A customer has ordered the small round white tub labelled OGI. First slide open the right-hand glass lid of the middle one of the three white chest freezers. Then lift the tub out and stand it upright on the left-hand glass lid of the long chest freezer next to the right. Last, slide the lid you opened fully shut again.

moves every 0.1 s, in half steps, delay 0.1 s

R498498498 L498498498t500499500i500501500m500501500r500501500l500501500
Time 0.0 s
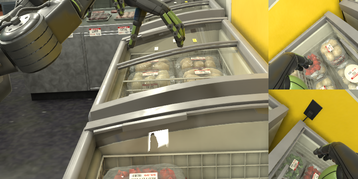C520 R512555489499600500600501493096t515488623i521606624m504606625r487607622l472604602e452536429 L472551608501600500400501507096t515512623i521394624m504394625r487393622l472396602e394547641

R493498487 L497508497t500489501i500512501m500512500r500512500l500509505
R489500470 L497526497500498500500i500513501l500508504
R483502448 L498552498500496498500t500485501i500513501m500512500r500512500
R477504429 L497574497500496498500t500487500i500512500m500512500r500512500l501510504
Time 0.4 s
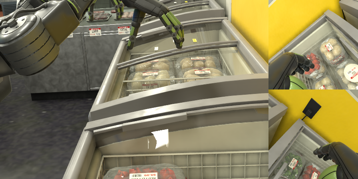C520 R510555485499600500600501493096t515488623i521606624m504606625r487607622l472604602e451536427 L472556608501600500400501506081t515502624i521406625m504405625r487404622l472404607e395550641

R471504414 L497590497500494500500t500487500i500511500m500512500r500512500l500513502
R467504405 L499602496502492500500t500488500i500510500m500512500r500512500l500513501
R466504399 L506604489502492500500t500488500i500511500m500512500r500512500l500510500
R466504397 L514600479500492498500t500490500i500511500m500512500r500512500l500509499
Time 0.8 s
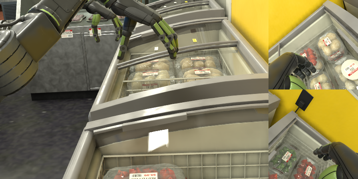C520 R504557466499600500600501493096t515488623i521606624m504606625r487607622l472604602e444540411 L473577607502600500400502500052t515487624i521419626m504419625r488418622l473420609e397574639

R466506399 L520580471500486498500t500492500i500506500m500505500r500505500l500504500e488534492
R467506401 L522554469499476496500t500498500i500504500m500505500r500505500l500504500
R467506401 L524534466499468494500t500501500m500501500
R468506398 L525524466498464492500t500494499i500506499m500504499
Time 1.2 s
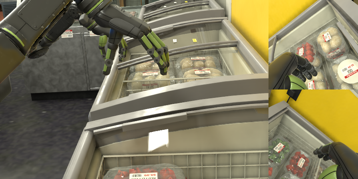C520 R498558447499600500600501493096t515488623i521606624m504606625r487607622l472604602e432544395 L477592602503600500401503490036t515478624i521428626m504427625r488426622l473425609e396583637

R469504404500500500500 L525516466498466492500t500499500i500501500m500501500e541472500
R471504412 L524512468497468495500t500492498i500504499m500503499e556512484
R472504418 L527510466497470495500t500501500i500498500m500499500
R469504413 L532508460499468494500
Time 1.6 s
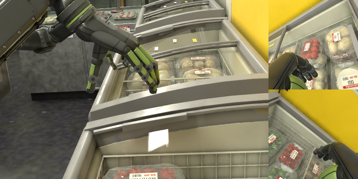C520 R491560423499600500600501493096t515488623i521606624m504606625r487607622l472604602e418548384 L484597594509600499408508461028t515474624i521432625m504430625r488429622l472427609e404579636

R468506407 L535506454499464494500
R471506412 L537504451499464494500e588528442
R474502424 L537504451497464495500e580498452
R481500447 L536502456497468495500e571464467
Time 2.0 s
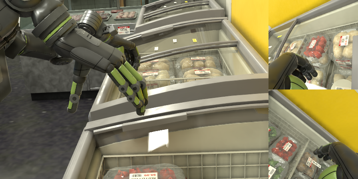C520 R485561404499600500600501493096t515488623i521606624m504606625r487607622l472604602e404551378 L492598585513599500422511438032t515476624i521430625m504429625r488429622l473427609e423589625

R487500468 L532504458499470494500e562432483
R492498483 L531504463499468494500e561412481
L532504460497466495500e563412468
L532504460497468495500e557422461
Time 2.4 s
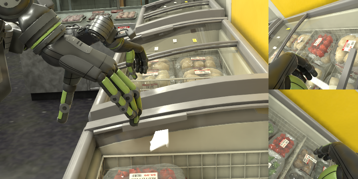C520 R483562397499600500600501493096t515488623i521606624m504606625r487607622l472604602e399552376 L500599575517598503441513421032t515476624i521430625m504429625r488429622l473427609e438576619

L531502463499470494500e553438450
L524500470499474496500e541454454
L518500480497482497500e529470463
L508502490498490498500e516486478
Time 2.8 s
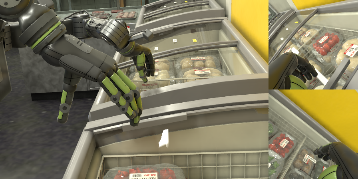C520 R483562397499600500600501493096t515488623i521606624m504606625r487607622l472604602e399552376 L507600567520598505459513410032t515476624i521430625m504429625r488429622l473427609e450562609

L502498498
hold
hold
hold
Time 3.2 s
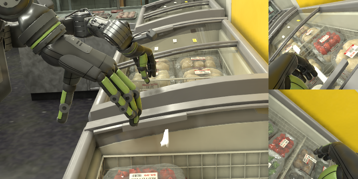C520 R483562397499600500600501493096t515488623i521606624m504606625r487607622l472604602e399552376 L508600567520598505462513408032t515476624i521430625m504429625r488429622l473427609e452560607

hold
hold
R497496503 L497498503
hold
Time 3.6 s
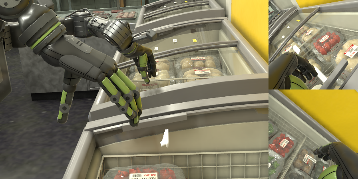C520 R483562397499600500600501493096t515488623i521606624m504606625r487607622l472604602e399552376 L508600566520598505462513409032t515476624i521430625m504429625r488429622l473427609e452560607

L497498503
hold
hold
L497510507e498494502
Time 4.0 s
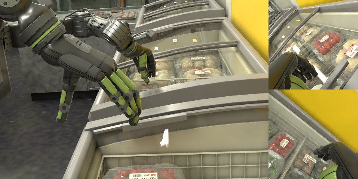C520 R483561397499600500600501493096t515488623i521606624m504606625r487607622l472604602e399552376 L508600567520598505462513409032t515476624i521430625m504429625r488429622l473427609e452560607

L496524511e497490505
L497532513e497488505
L496534511e497492505
L498532509e498498502
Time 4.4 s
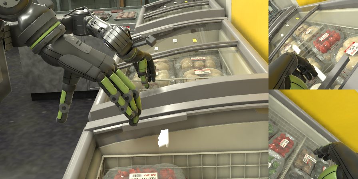C520 R483561397499600500600501493096t515488623i521606624m504606625r487607622l472604602e399552376 L508606568520598505462513409032t515476624i521430625m504429625r488429622l473427609e451558608

L499528504
L501524504
L502520502
L500512502
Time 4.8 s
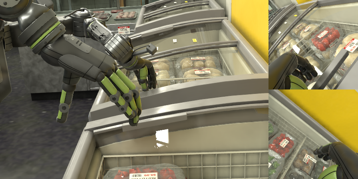C520 R483562397499600500600501493096t515488623i521606624m504606625r487607622l472604602e399552376 L508613569520598505462513409032t515476624i521430625m504429625r488429622l473427609e451559609

hold
R499498504
R499498504 Lt500497500i500504500m500504500r500505500l500505500
hold
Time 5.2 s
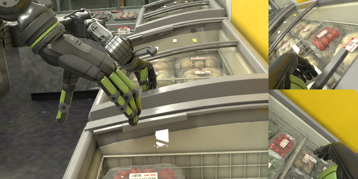C520 R483561397499600500600501493096t515488623i521606624m504606625r487607622l472604602e399552376 L508613569520598505461512409031t515476624i521430625m504429625r488429622l473427609e451560609

Li500504500m500504500r500505500l500505500
Lt500497500i500504500m500504500r500505500l500505500
Lt500497500i500504500m500504500r500505500l500505500
Li500504500m500504500r500505500l500505500
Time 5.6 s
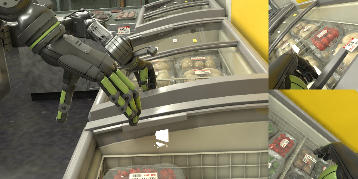C520 R483562397499600500600501493096t515488623i521606624m504606625r487607622l472604602e399552376 L508613569520598505461512409024t515474624i521435625m504434625r488436622l472434609e451560609

Lt500501500i500504500m500504500r500505500l500506500
Li500504500m500504500r500505500l500506500
Li500505500m500504500
Li500499500m500504500
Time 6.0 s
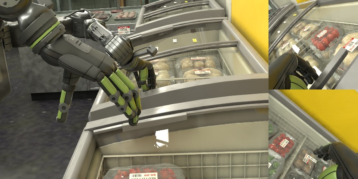C520 R483562397499600500600501493096t515488623i521606624m504606625r487607622l472604602e399552376 L508613569520598505461512409020t515475624i521439626m504439625r488442622l472441609e451560609

Lt500499500i500501499m500499500r500502500l500502500
Lt502485497i500508497m500502499
Lt503470490i499517494m500506497r500502500
Lt505462483i499522491m500510495
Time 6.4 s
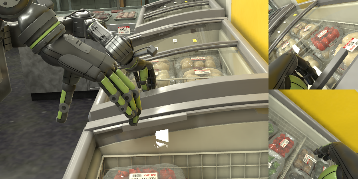C520 R483562397499600500600501493096t515488623i521606624m504606625r487607622l472604602e399552376 L508613569520598505462512409015t515471623i521440625m504442624r488445622l472443609e451560609

L499502504t504465484
L501500516t503465484i497525489m501507497r500502500l500502500
L507500531m501505499
L508500558t500463483m500503500r500502500
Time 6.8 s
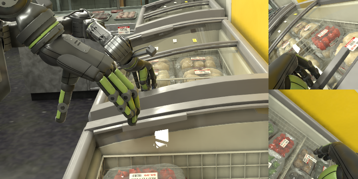C520 R482561397499600500600501493096t515488623i521606624m504606625r487607622l472604602e399552376 L508613570520598505462512408010t519470624i525442625m504447622r488446622l472444609e450560609

L507502582
R499496506 L507502601
L509502609e450490552
L507502611t502465484i498522490m501504498
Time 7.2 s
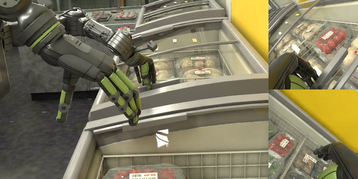C520 R483562397499600500600501493096t515488623i521606624m504606625r487607622l472604602e399552376 L509613587520598505461512409010t516470624i522442625m504447623r488448622l472445609e442560618

L507502611t502466485
L508502613t501467485
L508502613t501467486i498521491m500503499
L508502613
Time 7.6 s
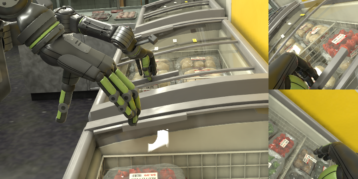C520 R483561397499600500600501493096t515488623i521606624m504606625r487607622l472604602e399552376 L510613609520598505462512408010t516470624i523442625m505447623r488448622l472445609e431559628

L510502612t500467486e460494525
L513502610t496467486m500499500e467490519
L513502610t496468487i490517492m500501499e470498514
L514502612t497469488i491516493
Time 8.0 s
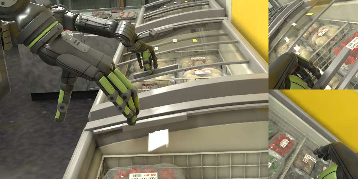C520 R482561397499600500600501493096t515488623i521606624m504606625r487607622l472604602e399552376 L511613632519598505462512408011t520472624i529444625m504449622r488448622l472445609e422558633

R503498503 L512502612
L508502603t500469487i497518492
L506502587t501468486i497519491m500504498
L504502567
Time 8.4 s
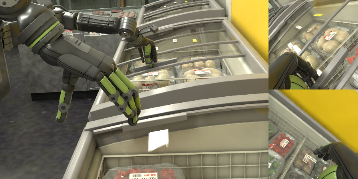C520 R483561397499600500600501493096t515488623i521606624m504606625r487607622l472604602e399552376 L514613653520598505462512408011t516470624i521442625m504447623r488448622l472445609e419558635

L502502549t502466485i499521491m501506497
L501502526t502465484i498522490
Li496522490
L504500501t498464484m500503499
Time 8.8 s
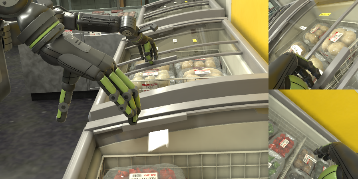C520 R483561398499600500600501493096t515488623i521606624m504606625r487607622l472604602e399552376 L513613662519598505462512408010t520471624i528443625m505449622r488448622l472445609e418559635

Lt498466485
Lt499475491i499516493m500504498
L499500504t501491498i501506498m500502499
L499498504t502501500i502499500m500500499r500499500l500499500
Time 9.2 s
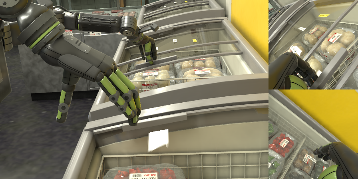C520 R483561397499600500600501493096t515488623i521606624m504606625r487607622l472604602e399552376 L514613661520598505462513409010t516470623i520442625m504447623r488448622l472445609e418559635

Lt502503500i502497500m500497500r500496500l500496500
L498496502t501500500i501499500m500500499r500499500l500499500
L497482503t501501500i501498500m500498500r500497500l500497500
L494466499t500505500i500492500m501491501r500490500l500490500
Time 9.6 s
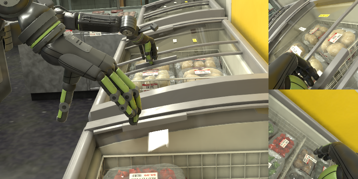C520 R483561398499600500600501493096t515488623i521606624m504606625r487607622l472604602e399552376 L514613662520598505461513409016t518474624i522440626m504445623r488445622l472443609e418559635

L488446492t498517500i500480500m500482502r500479500l501480501
L485438485500502500500t498527500i499473501m500469503r500465500l500469499
L487452478500514500500t498533499i499465499m499465502r500465501l500466494
L490472471500528500500m500472502r500474500l499474492
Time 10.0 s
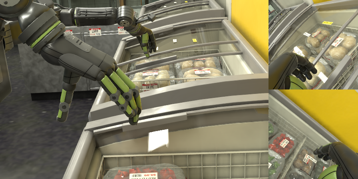C520 R483561398499600500600501493096t515488623i521606624m504606625r487607622l472604602e399552376 L512603660520598505461513409049t516489625i522422626m505428625r487425622l472423611e415557636

L489486466502534502500m500479499r500485499l500485494
L487490460502536502500i500493499r500490499
L487492456500536502500l501497499
L486494454500536502500
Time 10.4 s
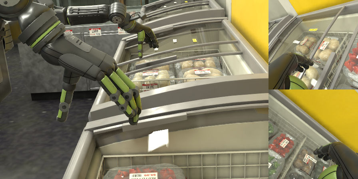C520 R483561398499600500600501493096t515488623i521606624m504606625r487607622l472604602e399552376 L510599653520598502441514421096t515512623i522397625m504396626r487397622l471396603e409557638

L488494452500536500500
L488494453500536500500
L488494453502536502500
L488494453502536502500i499500500
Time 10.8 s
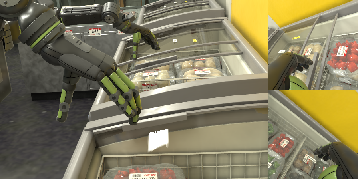C520 R483561398499600500600501493096t515488623i521606624m504606625r487607622l472604602e399552376 L507598641519598497419514443096t515512623i522394624m504394625r487393622l473397603e403557640

L488494453500536502500
L488494453500536502500
L488494453500536502500
L488494453500536500500
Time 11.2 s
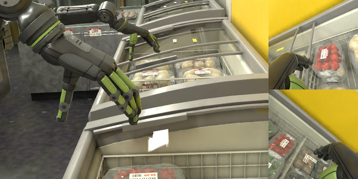C520 R483561398499600500600501493096t515488623i521606624m504606625r487607622l472604602e399552376 L505597631516599494406513467096t515512623i521394624m504394625r487393622l473397603e400557641

L488494453500536500500
L488494453500536502500
L488494452502538502500
L490492451502538502500
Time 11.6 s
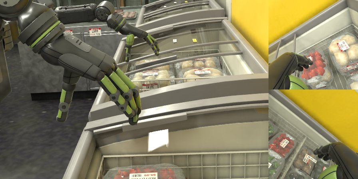C520 R483561398499600500600501493096t515488623i521606624m504606625r487607622l472604602e399552376 L503597620513599491401513495096t515512623i521394624m504394625r487393622l473397603e398557641

L490494453500536502500
L488496455500536502500
L489498457500536502500
L489500459500536502500
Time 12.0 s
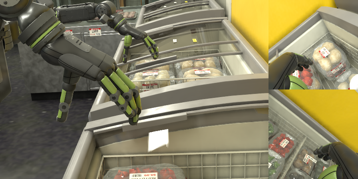C520 R483561398499600500600501493096t515488623i521606624m504606625r487607622l472604602e399552376 L500596610509599490403511523096t515512623i521394624m504394625r487393622l473397603e400557640

L489506459500536502500
Re500500502 L490508461502536502500e518492496
L491510465502536500500
L493516465500534500500
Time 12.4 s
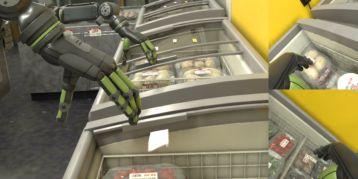C520 R483561398499600500600501493096t515488623i521606624m504606625r487607622l472604602e399552376 L498597601505599489413510549096t515512623i521394624m504394625r487393622l473397603e403556640

L489538459500528502500
L486554454500524502500
L487568456500520502500
L491576465500516500500
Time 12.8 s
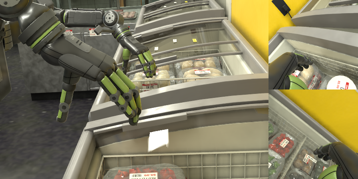C520 R483561398499600500600501493096t515488623i521606624m504606625r487607622l472604602e399552376 L496607592502599489425508566096t515512623i521394624m504394625r487393622l473397603e408557639

L493578475500514500500
L494574481502512500500e523510493
L495556485502510500500e517504494
L496536491500506500500
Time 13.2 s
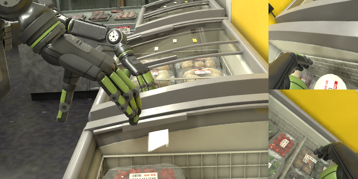C520 R483561398499600500600501493096t515488623i521606624m504606625r487607622l472604602e399552376 L495624586500599490432507573096t515512623i521394624m504394625r487393622l473397603e413560637

L497516497
L498502498500502498500
hold
L498498500500500500500
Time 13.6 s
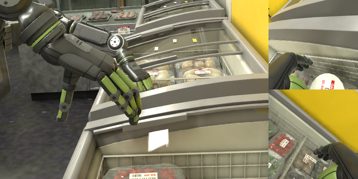C520 R483561398499600500600501493096t515488623i521606624m504606625r487607622l472604602e399553376 L495628585500599490434508575096t515512623i521394624m504394625r487393622l473397603e414561636

hold
Lt500503499i500496498m500498499
Lt499511495i500488494m500491496r500495497l499497498
Lt498518490i500485491m500483490r500489493l499494496
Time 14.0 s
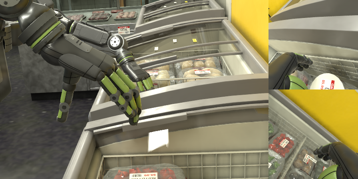C520 R483561398499600500600501493096t515488623i521606624m504606625r487607622l472604602e399553376 L495628585500599490434508575096t515514623i521392623m504393625r487393622l473397603e414561636

Lt503520486i500481486m500482487r500480486l498485488
Lt503514488r500485489l498482485
Lt502508492i500491492m500490492
Lt497503496r500493494l499492492
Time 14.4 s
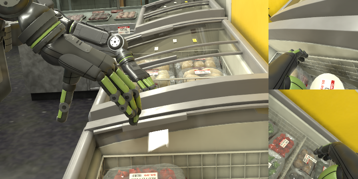C520 R483561398499600500600501493096t515488623i521606624m504606625r487607622l472604602e399553376 L495628585500599490434508575096t517535609i521372609m504374612r487375609l471383592e414561636

Lt498501498l499495495
L498500500l499496495
L498514500
L498530500
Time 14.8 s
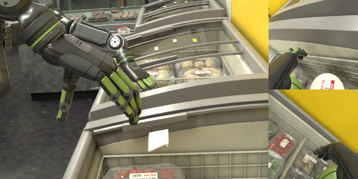C520 R483561398499600500600501493096t515488623i521606624m504606625r487607622l472604602e399553376 L495628585500599490434508575096t515536606i521370607m504369609r487369604l470376585e414561636

L498546500
L498558502
L498558502
L498550502
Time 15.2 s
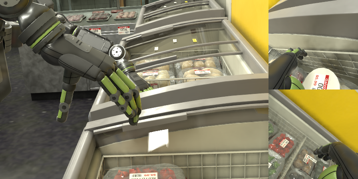C520 R483561398499600500600501493096t515488623i521606624m504606625r487607622l472604602e399553376 L495640586500599490434508575096t515536606i521370607m504369609r487369604l469375583e417564635

L497542503
L493536506
L493532506
L495526505
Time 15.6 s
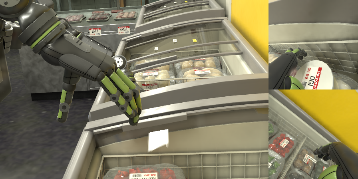C520 R483561398499600500600501493096t515488623i521606624m504606625r487607622l472604602e399553376 L494649586500599490434508575096t515536606i521370607m504369609r487369604l469375583e419568634

L497514503
hold
hold
Lt500496505i500507506m500507506r500506505l501504505
